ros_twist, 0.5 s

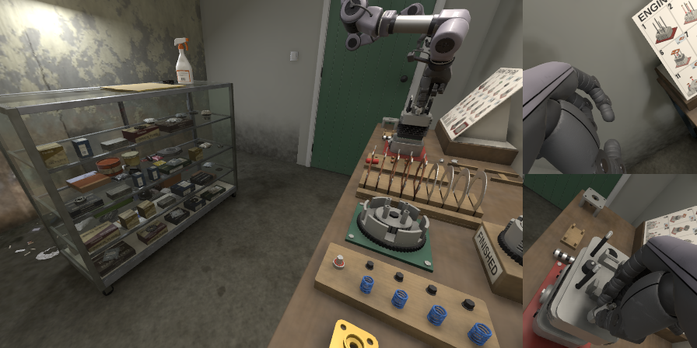R 437 -359 1010, -1 -1 -100, 11 99 -1, 1, tips 15 38 124, 21 55 125, 5 52 124, -12 41 57, -27 39 53. L 430 315 1197, 0 -1 -100, -100 0 0, 10, tips 16 -29 108, 22 -64 110, 5 -44 74, -11 -40 66, -27 -38 59. Base. Camera 360 -1369 1143, -45 76 -46, 86 51 1

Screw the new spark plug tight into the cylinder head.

right_twist: {linear: {x: 0.001, y: 0.002, z: 0.000}, angular: {x: -0.02, y: 0.00, z: -2.16}}
right_gripper: {position: 0.000}
right_thumb: {thumb_x: 0.000, thumb_y: 0.000, thumb_z: 0.000}
right_index: {index_x: 0.000, index_y: -0.001, index_z: -0.002}
right_middle: {middle_x: 0.000, middle_y: 0.000, middle_z: 0.000}
right_ring: {ring_x: 0.000, ring_y: 0.003, ring_z: -0.003}
right_little: {little_x: 0.000, little_y: 0.002, little_z: -0.003}
left_twist: {linear: {x: 0.000, y: 0.000, z: 0.000}, angular: {x: 0.00, y: 0.00, z: 0.00}}
left_gripper: {position: 0.010}
left_thumb: {thumb_x: 0.000, thumb_y: 0.000, thumb_z: 0.000}
left_index: {index_x: 0.000, index_y: 0.000, index_z: 0.000}
left_middle: {middle_x: 0.000, middle_y: 0.000, middle_z: 0.000}
left_ring: {ring_x: 0.000, ring_y: 0.000, ring_z: 0.000}
left_little: {little_x: 0.000, little_y: 0.000, little_z: 0.000}
cmd_vel: {linear: {x: 0.000, y: 0.000}, angular: {z: 0.000}}
